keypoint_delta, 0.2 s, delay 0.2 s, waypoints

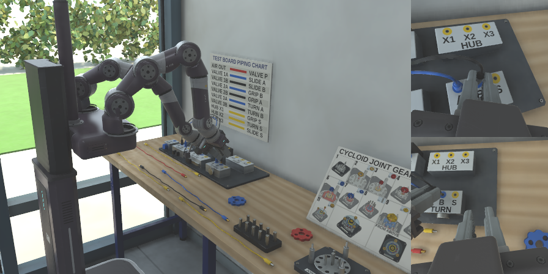R 89 615 1640, 44 77 47, 73 0 -68, 19. L 68 683 1779, 73 66 17, 22 1 -98, 11. Base. Camera 1517, 0 31 95, 100 -1 0

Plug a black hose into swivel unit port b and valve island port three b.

R501500500498500500498500500 L499515499497500512502499491 B500501500
